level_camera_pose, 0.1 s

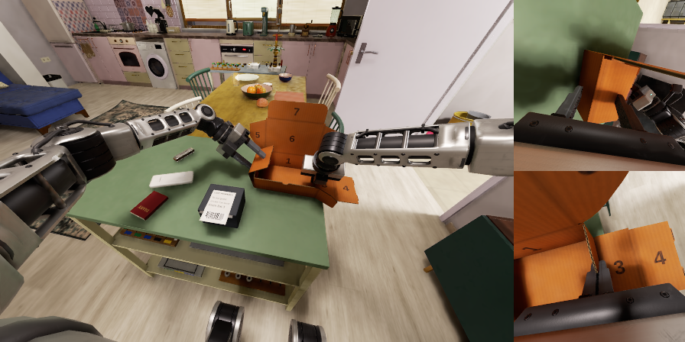R 198 416 409, 11 90 42, 97 0 -25, 2. L -5 365 448, 74 65 -16, 64 -76 -14, 60. Base. Camera 433, 0 68 73, 100 0 0
R550604352511590542597500475002 L499591362574565484564424486060 B500500500

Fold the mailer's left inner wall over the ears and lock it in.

R550609352511591539597500474000 L503592361571570489568429484059
